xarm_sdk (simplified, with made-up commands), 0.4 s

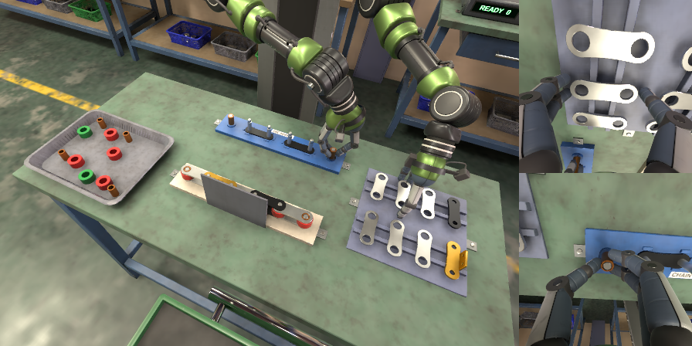R 332 162 884, 0 0 -100, -9 -100 0, 8, tips 0 -13 145, 12 12 147, -12 11 146. L 428 344 861, -2 0 -100, 97 -23 -2, 98, tips 0 58 145, 12 -57 146, -12 -57 147. Base. Camera 884 43 1439, -62 -9 -78, -18 98 2
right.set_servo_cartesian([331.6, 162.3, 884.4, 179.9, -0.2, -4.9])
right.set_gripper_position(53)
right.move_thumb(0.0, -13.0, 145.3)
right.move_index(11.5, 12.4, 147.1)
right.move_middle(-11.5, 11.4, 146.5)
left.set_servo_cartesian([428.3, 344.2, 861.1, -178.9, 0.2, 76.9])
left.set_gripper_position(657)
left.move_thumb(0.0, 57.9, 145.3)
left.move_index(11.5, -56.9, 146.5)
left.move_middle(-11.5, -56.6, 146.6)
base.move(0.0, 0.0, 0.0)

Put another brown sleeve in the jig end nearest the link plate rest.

right.set_servo_cartesian([331.4, 159.6, 900.3, 179.9, -0.1, -5.2])
right.set_gripper_position(105)
right.move_thumb(0.0, -17.7, 145.5)
right.move_index(11.5, 17.1, 147.3)
right.move_middle(-11.5, 16.4, 146.5)
left.set_servo_cartesian([428.4, 344.2, 861.0, -178.9, 0.1, 76.9])
left.set_gripper_position(661)
left.move_thumb(0.0, 58.4, 145.9)
left.move_index(11.5, -57.2, 146.4)
left.move_middle(-11.5, -57.0, 146.6)
base.move(-0.1, -0.1, 0.0)
